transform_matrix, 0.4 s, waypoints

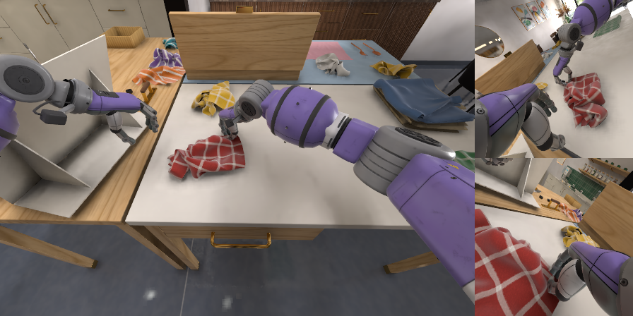R 646 26 813, 2 1 -100, 82 57 2, 10, tips 16 39 120, 21 62 123, 4 66 124, -12 65 122. L 539 249 922, 6 -6 -100, -71 70 -8, 47, tips 15 -16 124, 21 -78 125, 4 -78 125, -13 -78 122. Base. Head 0 50. Camera 180 0 1249, 64 0 -77, 0 -100 0
right matrix: -0.575 0.818 0.020 0.646 0.818 0.574 0.008 0.026 -0.005 0.021 -1.000 0.813; gripper: 0.010; thumb: 0.016 0.039 0.120; index: 0.021 0.062 0.123; middle: 0.004 0.066 0.124; ring: -0.012 0.065 0.122
left matrix: -0.706 -0.706 0.056 0.539 -0.708 0.703 -0.064 0.249 0.006 -0.085 -0.996 0.922; gripper: 0.047; thumb: 0.015 -0.016 0.124; index: 0.021 -0.078 0.125; middle: 0.004 -0.078 0.125; ring: -0.013 -0.078 0.122
base: 0.000 0.000 0.000
head: -0.002 0.872

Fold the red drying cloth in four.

right matrix: -0.575 0.818 0.018 0.642 0.818 0.575 0.007 0.024 -0.005 0.019 -1.000 0.812; gripper: 0.000; thumb: 0.016 0.045 0.119; index: 0.021 0.056 0.122; middle: 0.004 0.060 0.124; ring: -0.012 0.059 0.122
left index: 0.021 -0.078 0.126
head: 0.000 0.869
